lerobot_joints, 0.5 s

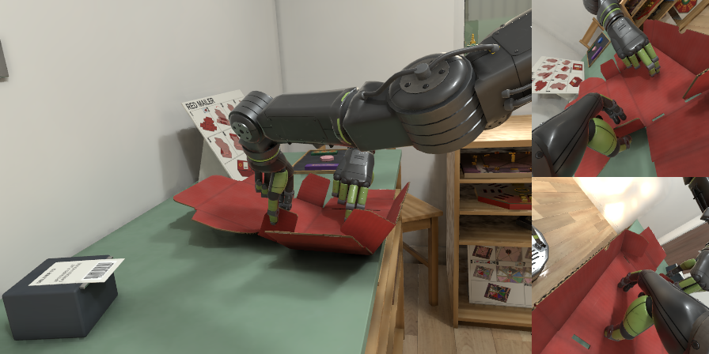R joints 33 29 -42 86 71 -67 -68, 483 -102 798, 20 3 -98, -4 100 2, 76, tips 15 2 125, 24 92 125, 7 93 126, -10 40 66, -22 39 59. L joints 61 11 -55 46 -100 68 109, 604 47 851, 13 3 -99, -3 100 3, 28, tips 15 -25 124, 23 -68 125, 6 -68 125, -10 -40 66, -21 -39 60. Torso joints 451. Base. Camera 327 802 1132, 35 -90 -25, -94 -34 -10
{"right_j1.pos": 33.4, "right_j2.pos": 29.1, "right_j3.pos": -42.0, "right_j4.pos": 85.8, "right_j5.pos": 71.1, "right_j6.pos": -66.6, "right_j7.pos": -67.5, "right_grip.pos": 79, "right_thumb_x.pos": 14.8, "right_thumb_y.pos": 1.5, "right_thumb_z.pos": 124.6, "right_index_x.pos": 24.1, "right_index_y.pos": 92.2, "right_index_z.pos": 125.4, "right_middle_x.pos": 6.6, "right_middle_y.pos": 92.6, "right_middle_z.pos": 125.6, "right_ring_x.pos": -10.2, "right_ring_y.pos": 40.1, "right_ring_z.pos": 66.2, "right_little_x.pos": -21.6, "right_little_y.pos": 38.7, "right_little_z.pos": 59.1, "left_j1.pos": 61.3, "left_j2.pos": 10.7, "left_j3.pos": -54.8, "left_j4.pos": 45.9, "left_j5.pos": -99.8, "left_j6.pos": 67.7, "left_j7.pos": 109.2, "left_grip.pos": 30, "left_thumb_x.pos": 15.3, "left_thumb_y.pos": -24.6, "left_thumb_z.pos": 124.1, "left_index_x.pos": 23.5, "left_index_y.pos": -67.8, "left_index_z.pos": 125.4, "left_middle_x.pos": 6.1, "left_middle_y.pos": -68.1, "left_middle_z.pos": 124.9, "left_ring_x.pos": -10.0, "left_ring_y.pos": -40.1, "left_ring_z.pos": 66.4, "left_little_x.pos": -21.3, "left_little_y.pos": -38.9, "left_little_z.pos": 60.1, "t1.pos": 451.1, "forward.pos": 0.0, "left.pos": 0.0, "turn_left.pos": 0.0}

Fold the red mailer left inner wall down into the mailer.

{"right_j1.pos": 32.9, "right_j2.pos": 29.0, "right_j3.pos": -42.8, "right_j4.pos": 84.6, "right_j5.pos": 69.8, "right_j6.pos": -66.4, "right_j7.pos": -67.9, "right_grip.pos": 63, "right_thumb_x.pos": 19.0, "right_thumb_y.pos": 2.2, "right_thumb_z.pos": 124.3, "right_index_x.pos": 24.1, "right_index_y.pos": 82.2, "right_index_z.pos": 126.3, "right_middle_x.pos": 6.6, "right_middle_y.pos": 92.7, "right_middle_z.pos": 125.6, "right_ring_x.pos": -10.3, "right_ring_y.pos": 40.2, "right_ring_z.pos": 66.2, "right_little_x.pos": -21.3, "right_little_y.pos": 38.7, "right_little_z.pos": 59.1, "left_j1.pos": 61.4, "left_j2.pos": 10.6, "left_j3.pos": -54.8, "left_j4.pos": 45.6, "left_j5.pos": -99.8, "left_j6.pos": 67.7, "left_j7.pos": 109.1, "left_grip.pos": 14, "left_thumb_x.pos": 15.3, "left_thumb_y.pos": -30.2, "left_thumb_z.pos": 124.2, "left_index_x.pos": 23.5, "left_index_y.pos": -58.0, "left_index_z.pos": 125.4, "left_middle_x.pos": 6.1, "left_middle_y.pos": -60.3, "left_middle_z.pos": 125.0, "left_ring_x.pos": -10.0, "left_ring_y.pos": -40.1, "left_ring_z.pos": 66.4, "left_little_x.pos": -21.1, "left_little_y.pos": -38.9, "left_little_z.pos": 60.2, "t1.pos": 450.7, "forward.pos": 0.0, "left.pos": 0.0, "turn_left.pos": 0.0}
